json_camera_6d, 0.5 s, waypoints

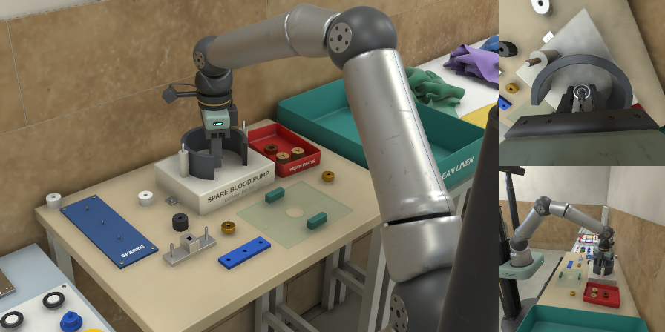R -71 -18 1280, -1 86 51, -17 -51 84, 30. Camera 710, 1 -86 -52
{"arm": {"position": [-0.071, -0.018, 1.280], "rotation": [-0.986, 0.076, -0.150, -0.167, -0.509, 0.844], "gripper": 0.030}}

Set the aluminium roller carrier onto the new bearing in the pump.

{"arm": {"position": [-0.071, -0.020, 1.279], "rotation": [-0.986, 0.076, -0.150, -0.168, -0.509, 0.844], "gripper": 0.045}}
